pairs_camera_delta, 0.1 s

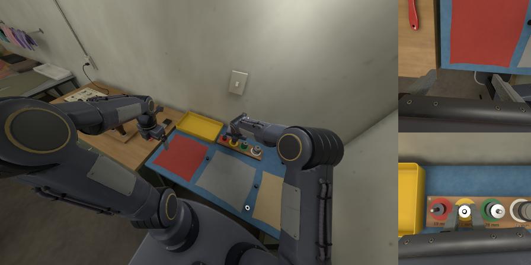R 220 30 806, 17 30 94, 92 29 -25, 21. L -204 49 637, 0 66 75, 88 35 -31, 110. Base. Camera 1540, 0 -66 -76

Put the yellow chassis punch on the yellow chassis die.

R: position x=+1 y=+4 z=+5 rotation rx=+0.1 ry=+0.0 rz=+0.0 grip=-21 | L: position x=+0 y=+0 z=+0 rotation rx=+0.1 ry=+0.0 rz=+0.0 | base forward=+0 left=+0 turn_left=+0.0
